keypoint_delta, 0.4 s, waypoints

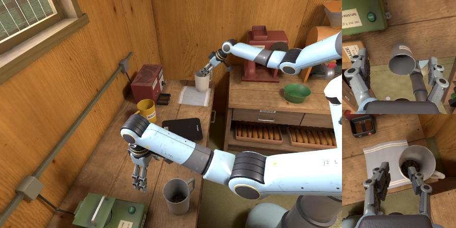R 136 673 1113, -55 78 29, 44 -2 90, 38. L -140 632 394, 0 100 0, 40 0 92, 104. Camera 1704, -7 67 74, 99 10 0

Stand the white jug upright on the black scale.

R478587512485485505486487504 L500500500
